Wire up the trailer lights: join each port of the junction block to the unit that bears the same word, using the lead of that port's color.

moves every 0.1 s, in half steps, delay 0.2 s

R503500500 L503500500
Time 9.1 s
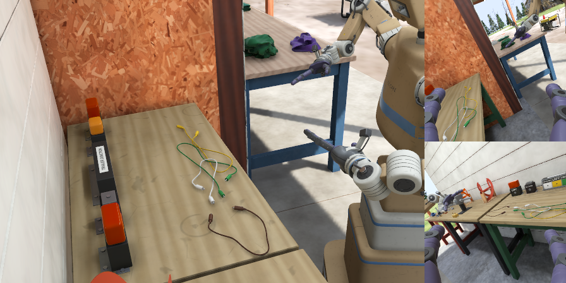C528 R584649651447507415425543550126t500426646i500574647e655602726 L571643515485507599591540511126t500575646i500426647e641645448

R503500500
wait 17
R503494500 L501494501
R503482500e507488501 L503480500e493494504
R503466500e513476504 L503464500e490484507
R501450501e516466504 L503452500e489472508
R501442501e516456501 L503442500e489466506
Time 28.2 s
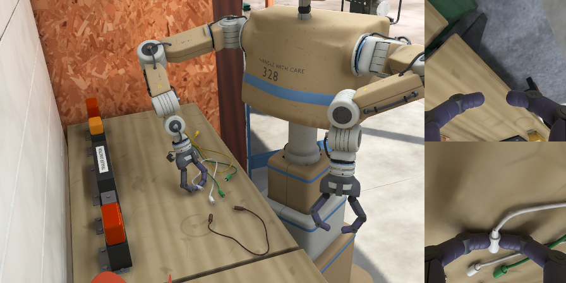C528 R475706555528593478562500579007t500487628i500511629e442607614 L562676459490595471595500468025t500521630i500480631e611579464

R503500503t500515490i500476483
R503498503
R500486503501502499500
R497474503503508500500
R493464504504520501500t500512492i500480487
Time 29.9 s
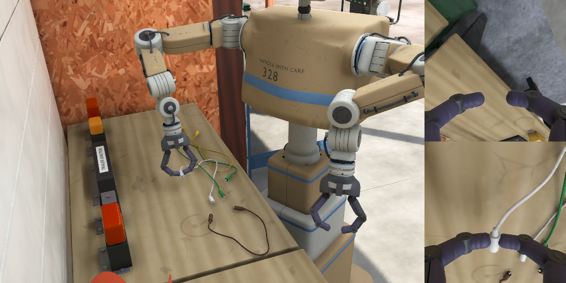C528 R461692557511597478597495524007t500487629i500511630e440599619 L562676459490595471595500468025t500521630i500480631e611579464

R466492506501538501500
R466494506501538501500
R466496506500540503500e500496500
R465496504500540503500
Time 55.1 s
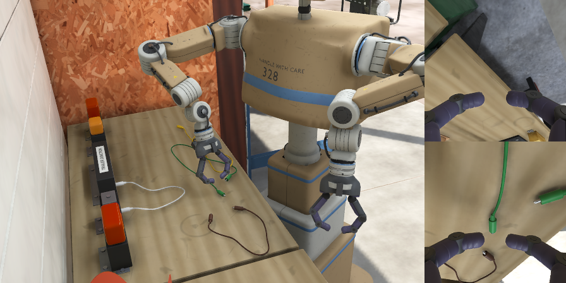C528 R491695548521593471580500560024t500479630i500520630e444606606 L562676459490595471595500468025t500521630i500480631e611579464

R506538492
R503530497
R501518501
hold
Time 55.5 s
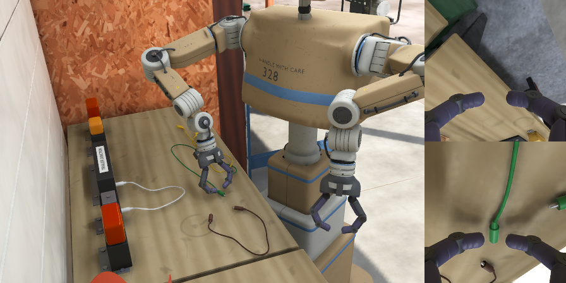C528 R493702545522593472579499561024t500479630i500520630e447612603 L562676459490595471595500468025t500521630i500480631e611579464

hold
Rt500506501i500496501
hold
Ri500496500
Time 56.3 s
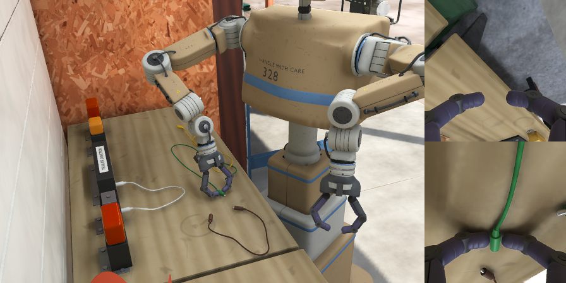C528 R493705545522593472579500561011t500486630i500514630e447613603 L562676459490595471595500468025t500521630i500480631e611579464

Rt500507496i500488493
Rt500513491i500480485
Rt500512493i500482488
Rt500509495i500486492
Rt500507497i500489495
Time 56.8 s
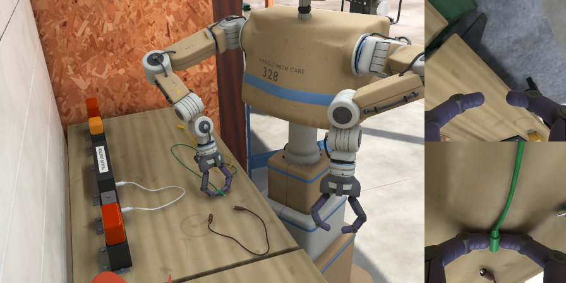C528 R493705545522593472579500561007t500488629i500511629e447613603 L562676459490595471595500468025t500521630i500480631e611579464

hold
hold
R500496503
R496484507
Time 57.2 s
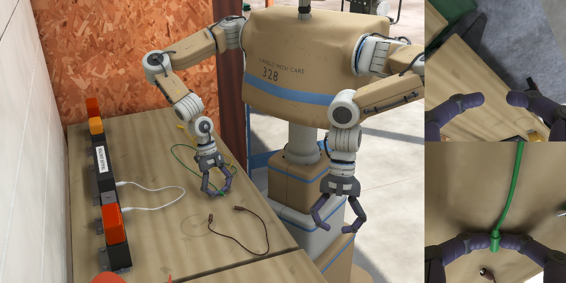C528 R493705545522593472579500561007t500488629i500511630e447613603 L562676459490595471595500468025t500521630i500480631e611579464

R489466511500504500500
R477458517503516500500
R465458524507528501500
R458466528508534500500i500488493
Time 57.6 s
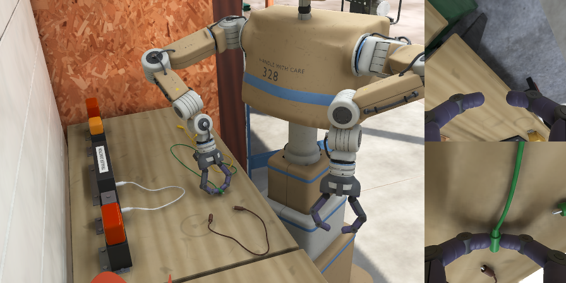C528 R492703546522593472580500560007t500488629i500511630e446611604 L562676459490595471595500468025t500521630i500480631e611579464

R453470533510538499500i500487493e487472527
R449476534508538500500e486472531
R446478537510540501500
R446484537507538501500
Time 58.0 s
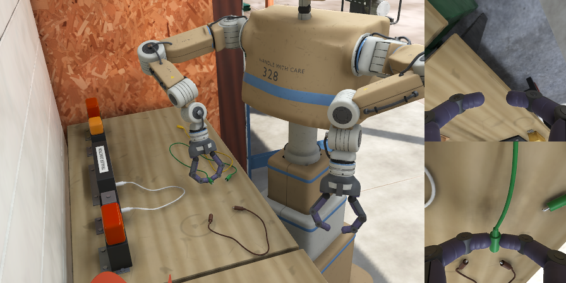C528 R484695551516595472591497541007t500488629i500511630e443606610 L562676459490595471595500468025t500521630i500480631e611579464

R448484535507538501500
R445486535507540501500i500489493
R445488535504540501500
R446490534504540501500
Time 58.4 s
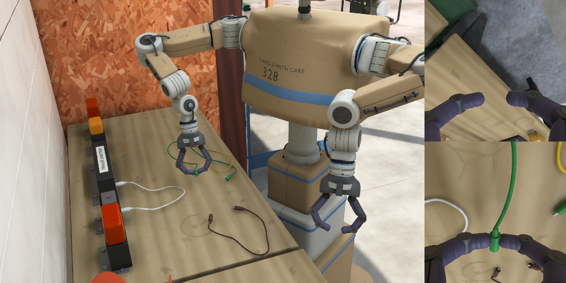C528 R472692558507596474599496514007t500488629i500511630e440602618 L562676459490595471595500468025t500521630i500480631e611579464

R445492535503540503500
R443492534503540503500
R445494535503540503500
R446494534503538503500e497490528
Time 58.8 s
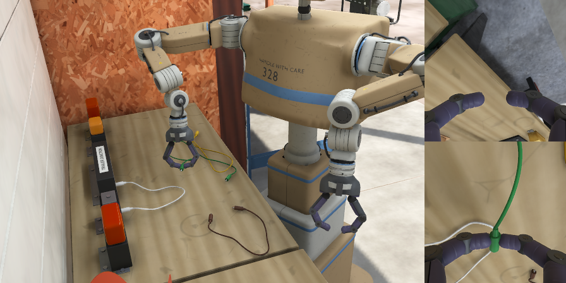C528 R460690565500597476599497486007t500488629i500511630e439600626 L562676459490595471595500468025t500521630i500480631e611579464

R445496533500538503500e501492524
R442498533499540504500
R445500533499540504500
R445500533499540504500
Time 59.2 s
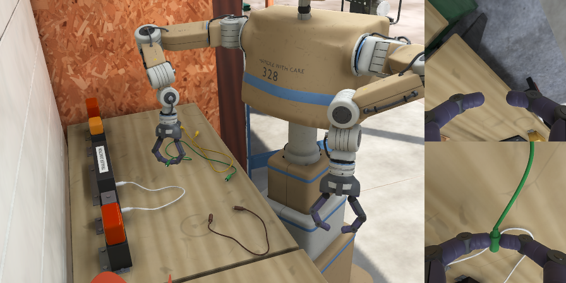C528 R448690572492597479591499459007t500488629i500511630e439598633 L562676459490595471595500468025t500521630i500480631e611579464

R443500531499540504500
R443502531497538506500
R442504530496540504500
R442506530494540506500
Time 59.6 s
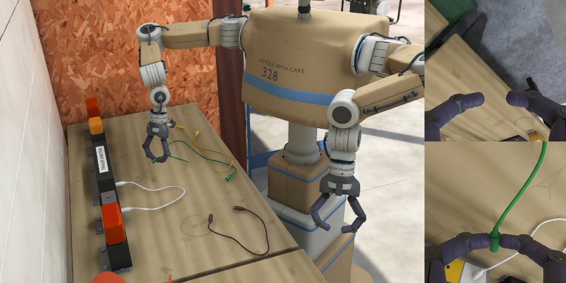C528 R438690577485597480578500438007t500488629i500511630e439599640 L562676459490595471595500468025t500521630i500480631e611579464

R442506527494538506500
R442510524494538506500
R443512523493538504500
R449514517492536506500
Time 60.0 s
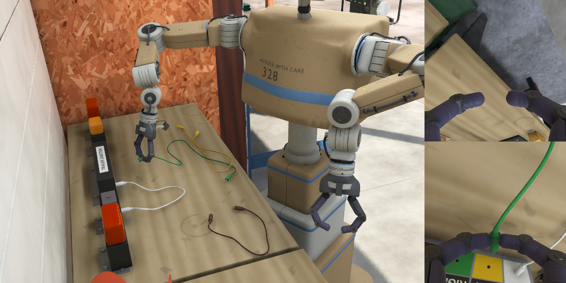C528 R424692584476596483555499417007t500488629i500511630e440600644 L562676459490595471595500468025t500521630i500480631e611579464

R456514513494530506500e497504492
R463516506496518504500
R469516500
R483510500
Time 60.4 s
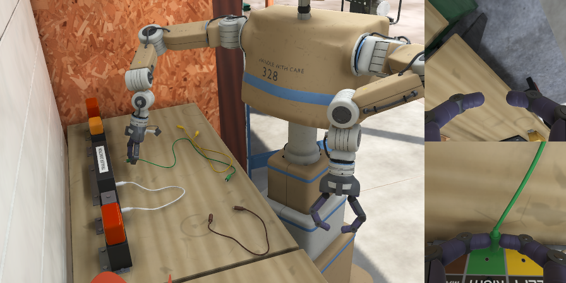C528 R412695588469594486533497406007t500488629i500511630e440602645 L562676459490595471595500468025t500521630i500480631e611579464

R494502500
hold
hold
hold
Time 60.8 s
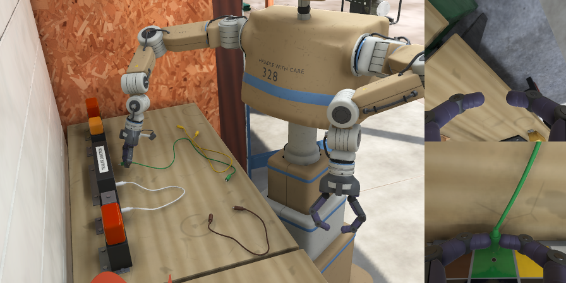C528 R408698587468594486530496405007t500488629i500511630e440603644 L562676459490595471595500468025t500521630i500480631e611579464

hold
R503496500
R503498497
R501498496
hold
R503496500
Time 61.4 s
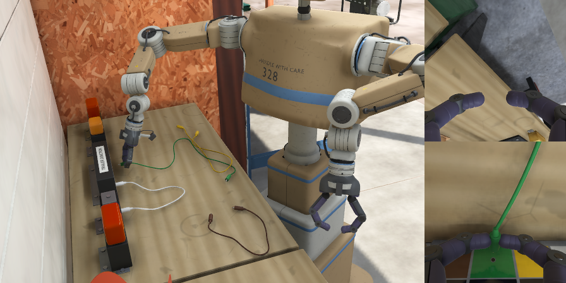C528 R408698587468594486530496405007t500488629i500511630e440603643 L562676459490595471595500468025t500521630i500480631e611579464

hold
R501496501
R494496500500498500500
R487496499500498497500
R483496497500498497500
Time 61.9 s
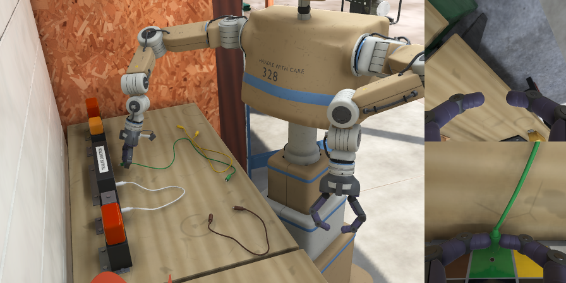C528 R408698587468594486530496405007t500488629i500511630e440603643 L562676459490595471595500468025t500521630i500480631e611579464

R484496496
R487496496500498500500
R489496497
R493496499
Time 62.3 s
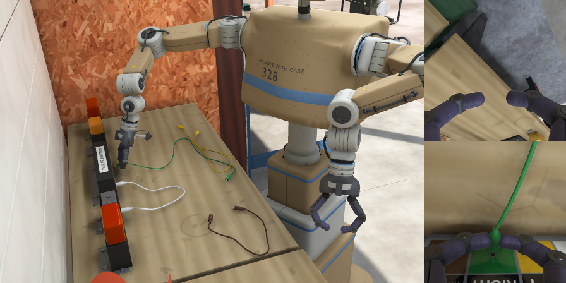C528 R404698586470594485531496405007t500488629i500511630e440603642 L562676459490595471595500468025t500521630i500480631e611579464

R496498499
R496496499
R493496499
R493496499i500487493
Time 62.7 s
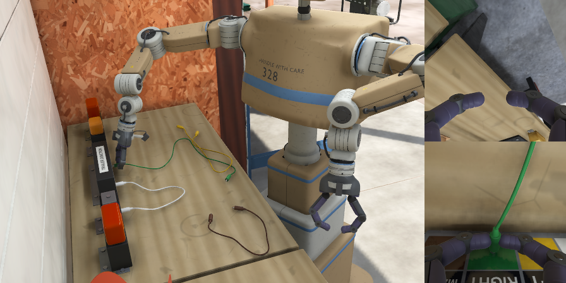C528 R402698585470594485532496405007t500488629i500511630e439603640 L562676459490595471595500468025t500521630i500480631e611579464

R492496497t500509495i500485491
R490496496t500511494i500482489
R490494496t500513492i500480486
R489494494t500514491i500478484
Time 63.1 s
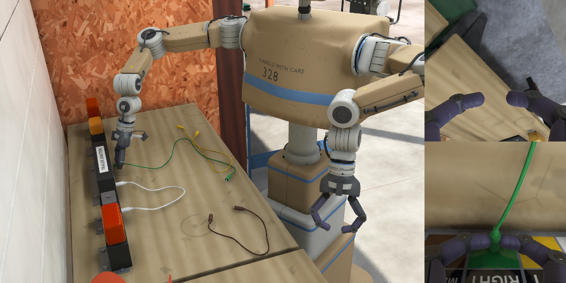C528 R401698585470594486532496405007t500488629i500511630e439603640 L562676459490595471595500468025t500521630i500480631e611579464

R486494494t500516489i500476482
R486494494
R486494494
hold
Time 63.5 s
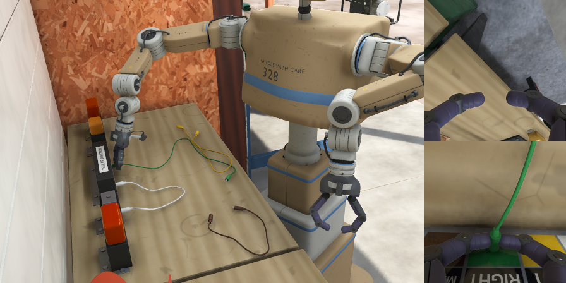C528 R400698585470594486532496405006t500488629i500511630e439603639 L562676459490595471595500468025t500521630i500480631e611579464

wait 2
R493494496
R497496497
R503496500
R507498501
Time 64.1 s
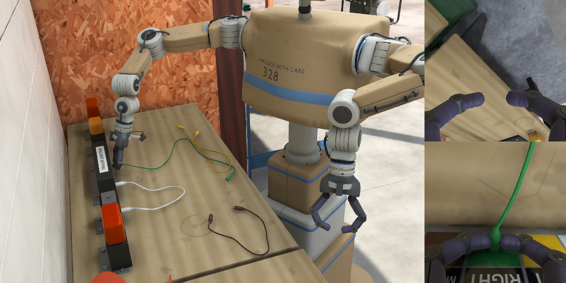C528 R400698585470594486532496405006t500488629i500511630e439603638 L562676459490595471595500468025t500521630i500480631e611579464

R507498501
Rt500514491i500478485
Rt500515490i500477484
Ri500476482
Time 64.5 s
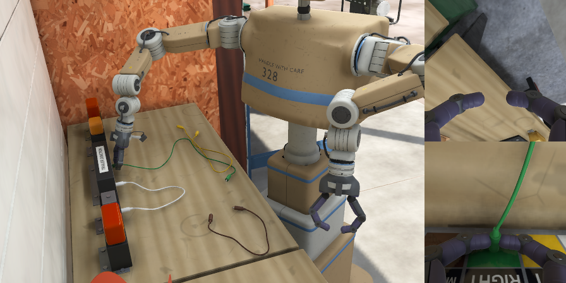C528 R400698585469594485532496405006t500488629i500511630e439603639 L561676459490595471595500468025t500521630i500480631e611579464

Rt500512492i500481487
R503496500t500504498i500493497
R501496499t500499500i500501500
Rt500497500i500503500
Rt500496500i500504500
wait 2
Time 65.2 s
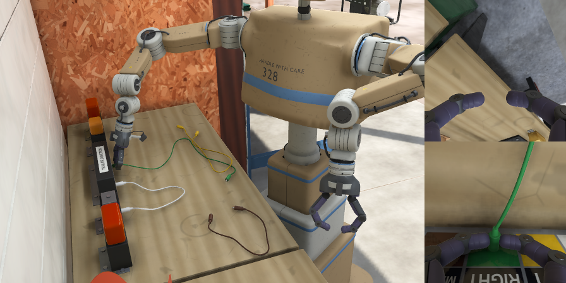C528 R400698585470594485532496405010t500486630i500512630e439603639 L562676459490595471595500468025t500521630i500480631e611579464

R514480506t500496500i500505500
R530464507500496500500i500505500
R557454497500490500500
R578454482501484499500
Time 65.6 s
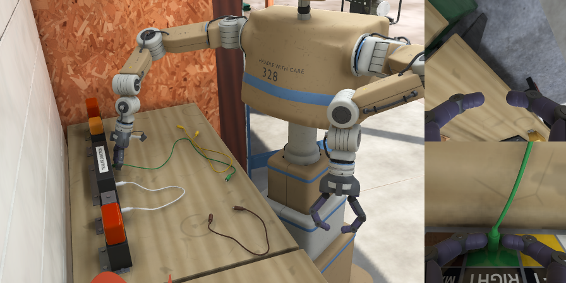C528 R401697585470594485532496405017t500482629i500516630e439603640 L562676459490595471595500468025t500521630i500480631e611579464

R593460466504478499500e496482484
R598470456504476499500t500500501e494486463
R602480449501476499500e496486448
R602486449501478499500e497494438
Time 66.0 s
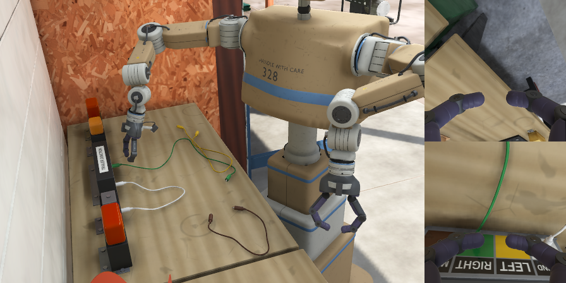C528 R415688582471594483542496409024t500479629i500520630e440599643 L562676459490595471595500468025t500521630i500480631e611579464

R602486446501476499500e499498431
R599490446501476499500e500498424
R600492442501476499500
R598494442501478499500
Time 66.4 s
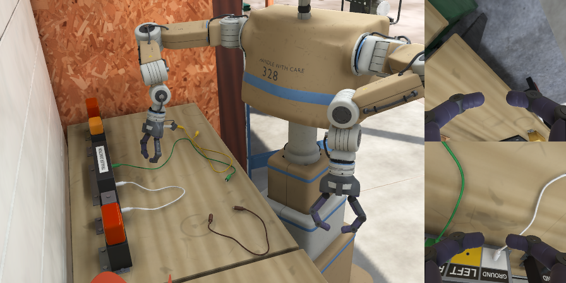C528 R435685571475595480556497417024t500479630i500520630e439597632 L562676459490595471595500468025t500521630i500480631e611579464

R596492441500478500500
R596496443500476500500e525492404
R598498442500476500500e534482398
R596498441500476500500e541488402
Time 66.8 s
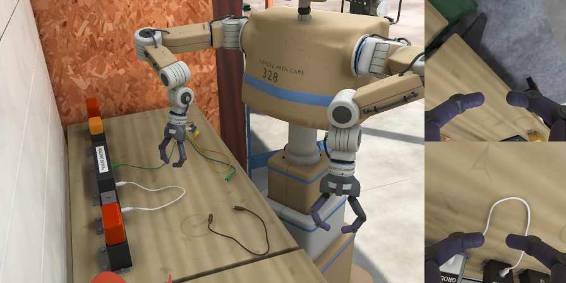C528 R455684559478595477569498427024t500479630i500520630e441597614 L562676459490595471595500468025t500521630i500480631e611580464

R596500441500478500500e547502408
R595502442500478500500e552514417
R595502442497478500500e554520426
R596502441497476500500
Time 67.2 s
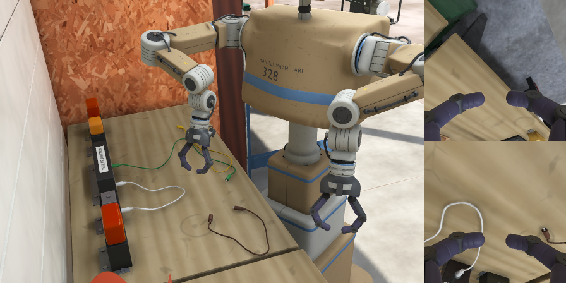C528 R472684548482595474579498438024t500479630i500520630e450595593 L562676459490595471595500468025t500521630i500480631e611579464

R592504442499476501500
R592506442497476503500
R590508441496478501500
R592510439496478501500
